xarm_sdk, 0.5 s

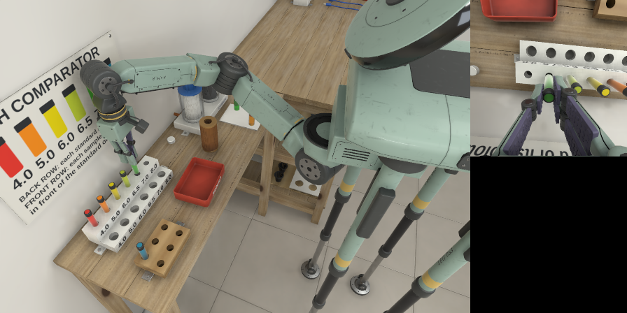R 739 125 136, -1 0 -100, 4 100 0, 14. Base. Camera 289 616 767, 19 -65 -73, -96 -27 -1
arm.set_servo_cartesian([739.2, 125.4, 135.9, -179.9, -0.5, 177.8])
arm.set_gripper_position(98)
base.move(0.0, 0.0, 0.0)

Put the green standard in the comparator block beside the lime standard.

arm.set_servo_cartesian([739.4, 125.2, 127.1, -180.0, -0.5, 177.8])
arm.set_gripper_position(3)
